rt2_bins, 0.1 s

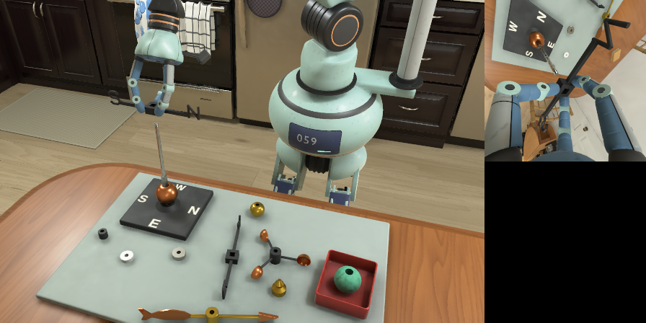R 397 -287 299, 49 -1 -87, 87 0 49, 24, tips 0 -18 133, 19 9 151, -18 8 151. Base. Camera 1069 143 720, -76 -27 -59, -33 94 -1

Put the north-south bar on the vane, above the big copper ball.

0 128 128 126 128 128 128 239 128 128 128 128 128 128 128 128 128 128 128 128
